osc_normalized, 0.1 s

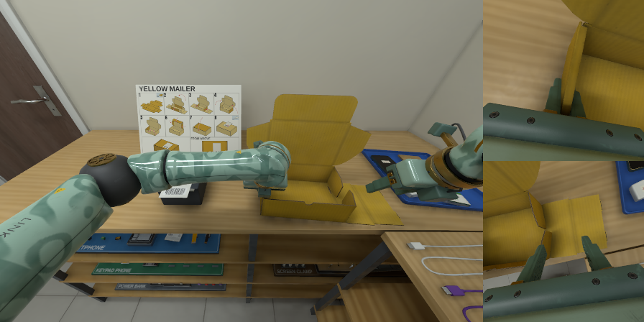R 480 -353 119, 48 2 -88, -5 -100 -5, 60. L 570 -67 27, 50 -5 -87, -9 -100 1, 9. Base. Head 0 37. Camera 209 0 410, 80 0 -60, 0 -100 0

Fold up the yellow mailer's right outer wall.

[-0.083, -0.052, -0.068, 0.015, 0.009, -0.003, -0.09, 0.001, 0.006, -0.002, -0.051, 0.006, 0.000, 1.00, 0.000, 0.000, 0.000, 0.000, 0.000]
